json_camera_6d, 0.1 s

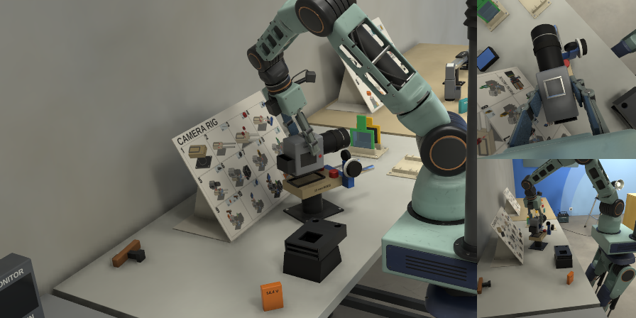R 174 -40 1840, 39 76 52, 51 29 -81, 57. Base. Camera 870, -10 -92 -38
{"arm": {"position": [0.174, -0.040, 1.840], "rotation": [0.766, -0.583, 0.272, 0.510, 0.291, -0.810], "gripper": 0.057}, "base": [0.000, 0.000, 0.000]}

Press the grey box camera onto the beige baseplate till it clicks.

{"arm": {"position": [0.175, -0.037, 1.840], "rotation": [0.756, -0.592, 0.280, 0.518, 0.279, -0.809], "gripper": 0.046}, "base": [0.000, 0.000, 0.000]}
